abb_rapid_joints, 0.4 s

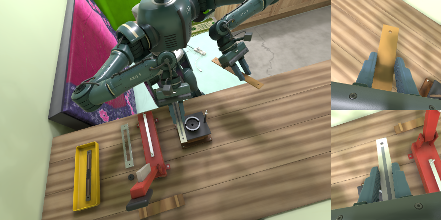R joints 100 66 -80 130 66 -104 -92, 438 -315 278, 54 -33 -78, -52 -85 0, 21. L joints 104 22 -93 119 54 -92 -83, 478 23 259, 76 0 -66, -1 -100 -1, 30. Torso joints 409. Base. Camera 655 -479 803, -46 25 -85, 66 74 -13
T_ROB_R: MoveAbsJ [100.1,66.2,-80.0,130.1,65.8,-103.9,-92.0], vmax, fine, tool0;
T_ROB_R: g_MoveTo 20.9;
T_ROB_L: MoveAbsJ [104.1,21.7,-93.2,119.3,53.7,-91.7,-82.8], vmax, fine, tool0;
T_ROB_L: g_MoveTo 29.8;
Set_torso [409.5];
Set_base [0.0,0.0,0.0];

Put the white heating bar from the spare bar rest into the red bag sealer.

T_ROB_R: MoveAbsJ [100.1,66.2,-80.0,130.1,65.9,-104.1,-91.9], vmax, fine, tool0;
T_ROB_R: g_MoveTo 12.0;
T_ROB_L: MoveAbsJ [104.1,21.8,-93.2,119.4,53.8,-91.7,-82.8], vmax, fine, tool0;
T_ROB_L: g_MoveTo 21.5;
Set_base [-0.9,-19.4,-4.8];
